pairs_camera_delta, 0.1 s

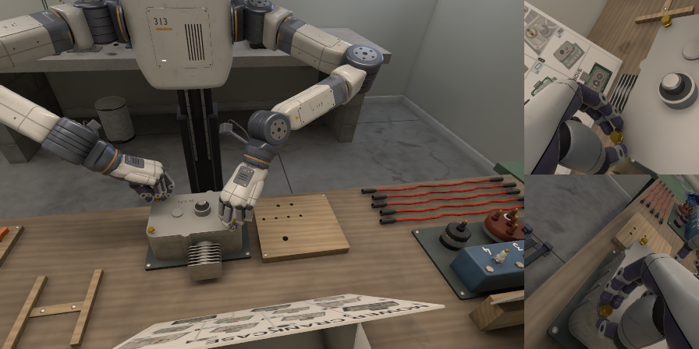R -266 52 690, 2 76 65, 94 -23 24, 17, tips 15 31 124, 24 63 125, 7 63 125, -10 40 66, -21 39 60. L -62 102 638, -5 80 60, 51 -50 70, 17, tips 15 -31 124, 24 -63 125, 6 -62 126, -10 -40 66, -21 -39 60. Base. Camera 604, 3 -77 -63

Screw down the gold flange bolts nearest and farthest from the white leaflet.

R: position x=+1 y=+1 z=+0 rotation rx=+0.7 ry=-18.5 rz=-15.2 grip=+1 thumb thumb_x=+0 thumb_y=+0 thumb_z=+0 index index_x=+0 index_y=+0 index_z=+0 middle middle_x=+0 middle_y=-1 middle_z=+0 ring ring_x=+1 ring_y=+0 ring_z=-1 little little_x=+1 little_y=+0 little_z=+0 | L: position x=+1 y=+0 z=+0 rotation rx=+0.7 ry=-18.5 rz=-15.2 grip=+1 thumb thumb_x=+0 thumb_y=+0 thumb_z=+0 index index_x=+0 index_y=+0 index_z=+0 middle middle_x=+0 middle_y=+0 middle_z=+0 ring ring_x=-1 ring_y=+0 ring_z=+0 little little_x=+0 little_y=+0 little_z=+0 | base forward=+0 left=+0 turn_left=+0.0
